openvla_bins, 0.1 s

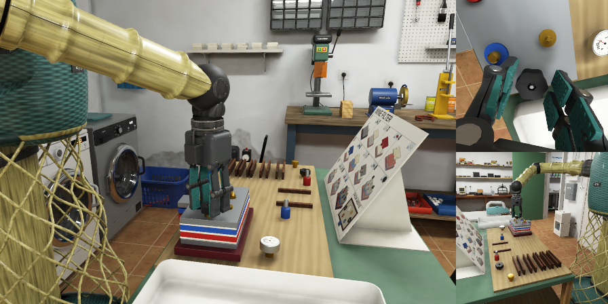R -38 102 674, 1 97 26, 75 16 -64, 44. Base. Camera 1266, 0 -96 -27

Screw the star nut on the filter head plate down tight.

128 128 128 127 91 118 101 128 128 128
